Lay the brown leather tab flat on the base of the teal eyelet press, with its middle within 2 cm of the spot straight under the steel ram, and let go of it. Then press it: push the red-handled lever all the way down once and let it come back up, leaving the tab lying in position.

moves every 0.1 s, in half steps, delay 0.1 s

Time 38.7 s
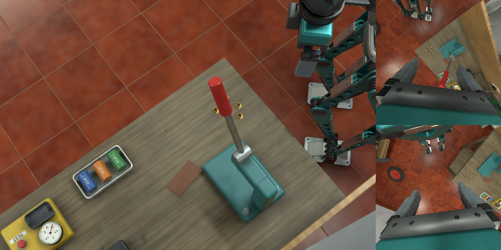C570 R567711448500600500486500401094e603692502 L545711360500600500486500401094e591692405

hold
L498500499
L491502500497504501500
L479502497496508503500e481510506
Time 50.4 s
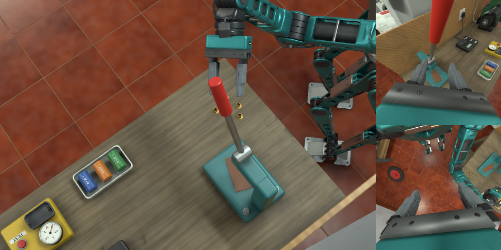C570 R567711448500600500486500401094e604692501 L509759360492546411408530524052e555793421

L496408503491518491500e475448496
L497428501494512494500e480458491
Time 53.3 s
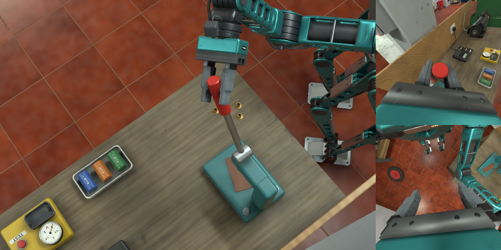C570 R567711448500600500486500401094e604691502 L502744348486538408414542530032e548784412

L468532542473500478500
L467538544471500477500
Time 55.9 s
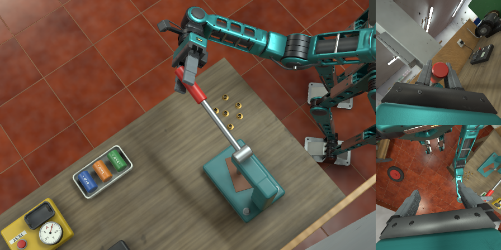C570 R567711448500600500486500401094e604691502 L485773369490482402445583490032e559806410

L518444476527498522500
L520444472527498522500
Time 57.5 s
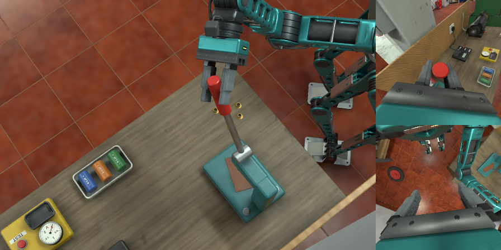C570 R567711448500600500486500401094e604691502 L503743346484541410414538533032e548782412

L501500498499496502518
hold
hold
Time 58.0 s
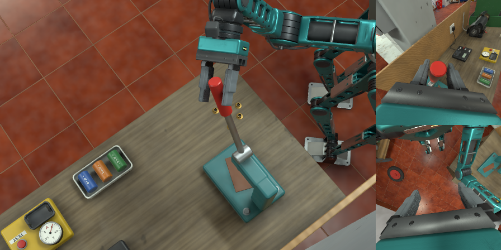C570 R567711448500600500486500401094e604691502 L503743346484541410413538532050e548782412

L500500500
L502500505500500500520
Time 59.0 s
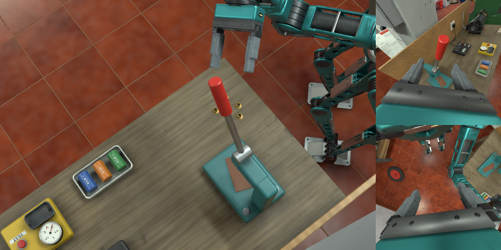C570 R567711448500600500486500401094e604691502 L514743369484541410413538532070e554787423

L513500523e503502506
hold
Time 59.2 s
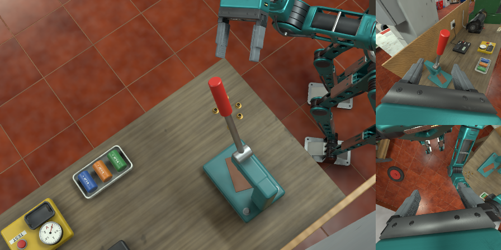C570 R567711448500600500486500401094e604692501 L516743373484541410413538533070e554787424

L500500500
hold
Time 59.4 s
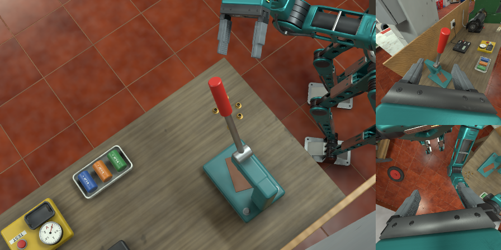C570 R567711448500600500486500401094e604692501 L516742373484541410413538532070e554787424

hold
hold
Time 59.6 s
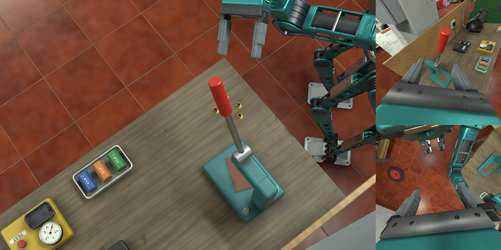C570 R567711448500600500486500401094e604692501 L516743373485541410413538532070e554787424

hold
hold
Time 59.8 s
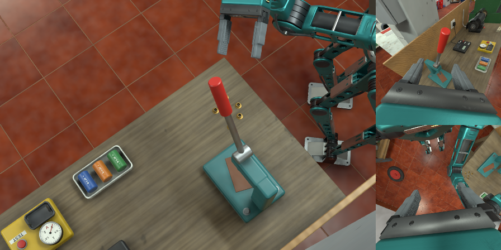C570 R567711448500600500486500401094e604692501 L516743373485541410413538532070e554787424

hold
hold
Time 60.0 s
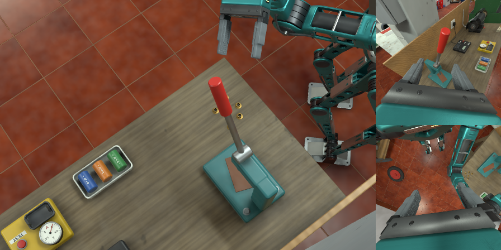C570 R567711448500600500486500401094e604692501 L516743373485541410413538532070e554787424

hold
hold
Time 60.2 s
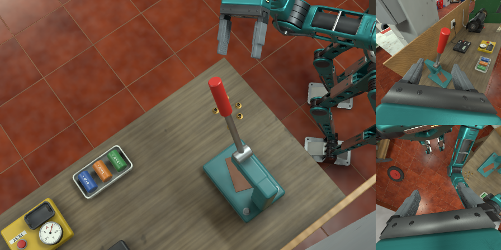C570 R567711448500600500486500401094e604692501 L516743373485541410413538532070e554787424

done
